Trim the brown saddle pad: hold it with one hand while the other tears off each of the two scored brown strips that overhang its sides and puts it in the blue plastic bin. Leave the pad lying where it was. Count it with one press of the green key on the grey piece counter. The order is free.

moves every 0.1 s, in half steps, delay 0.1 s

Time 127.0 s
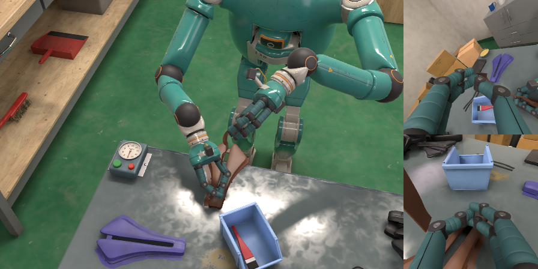C549 R510762431539555426411500454000t500499640i512505647m488491639e468756542 L517693427431530435467567566000t500503645i512498647m488499646e621712482

hold
hold
hold
hold
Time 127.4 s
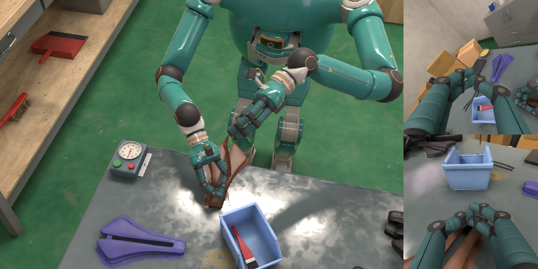C549 R510762431539555426411500454000t500498640i512505647m488491639e468756542 L517693427431530435467567566000t500503645i512498647m488499646e621712482

hold
Ri500499500
hold
hold
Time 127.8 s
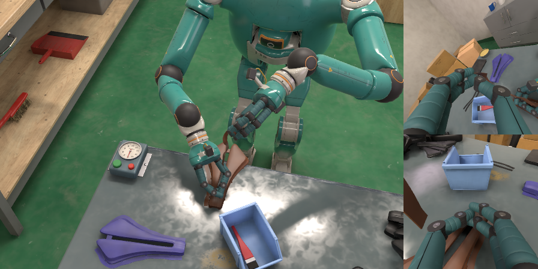C549 R510762431539555426411500454000t500498640i512505647m488491639e468756542 L517693427431530435467567566000t500503645i512498647m488499646e621712482

hold
hold
hold
Ri500498499
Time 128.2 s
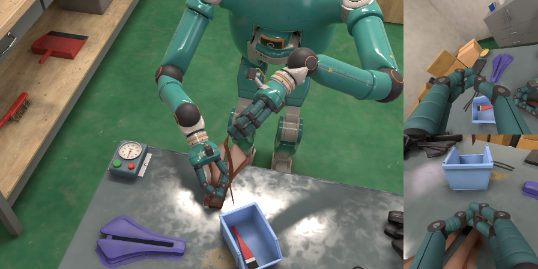C549 R510762431539555426411500454000t500498640i512505647m488491639e468756542 L517693427431530435467567566000t500503645i512498647m488499646e621712482

hold
hold
hold
hold
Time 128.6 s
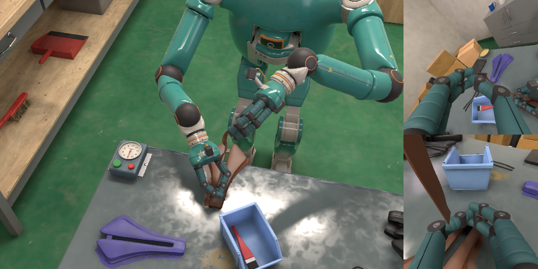C549 R510762431539555426411500454000t500498640i512504647m488491639e468756542 L517693427431530435467567566000t500503645i512498647m488499646e621712482

hold
hold
hold
hold
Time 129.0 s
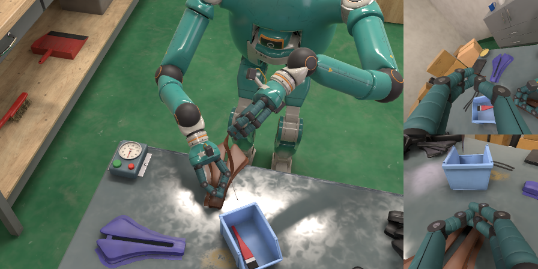C549 R510762431539555426411500454000t500498640i512504647m488491639e468756542 L517693427431530435467567566000t500503645i512498647m488499646e621712482

hold
hold
hold
hold
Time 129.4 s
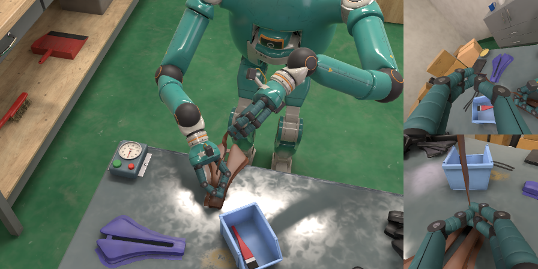C549 R510762431539555426411500454000t500498640i512504647m488491639e468756542 L517693427431530435467567566000t500503645i512498647m488499646e621712482

hold
Ri500498499
hold
hold
